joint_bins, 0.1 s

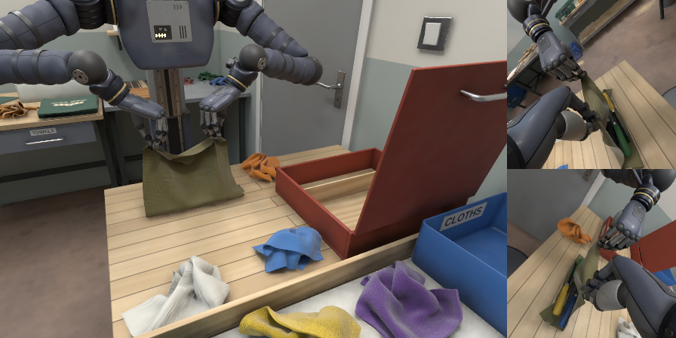R joints 51 57 -67 121 88 -57 -34, 389 -122 997, 0 4 -100, 5 100 4, 0, tips 15 41 124, 22 52 126, 4 48 126, -12 47 122, -28 49 109. L joints 42 39 -57 120 72 -69 -22, 388 38 997, 0 -4 -100, -6 100 -4, 0, tips 13 -41 125, 21 -51 126, 7 -51 126, -13 -47 122, -28 -49 110. Torso joints 809. Base. Camera 1165 -195 1304, -81 37 -46, 41 91 1

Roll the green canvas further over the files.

126 133 129 135 129 131 129 0 128 128 128 128 128 128 128 128 128 128 128 128 128 128 128 127 130 128 135 126 128 133 1 128 128 128 128 128 128 128 128 128 128 128 128 128 128 128 128 128 128 128
